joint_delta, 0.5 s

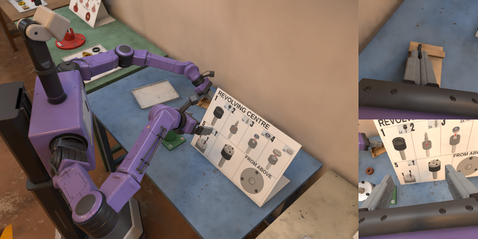R joints 143 67 58 124 75 59 18, 529 -183 1102, 68 35 -64, 46 -89 0, 94. L joints 82 35 81 56 109 41 -49, 743 203 828, 52 -48 -71, -68 -74 0, 5. Torso joints 682. Base. Camera 282 -899 1883, 17 68 -71, 97 -25 -1

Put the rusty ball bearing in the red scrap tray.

L501500500500500501500563 B500500500
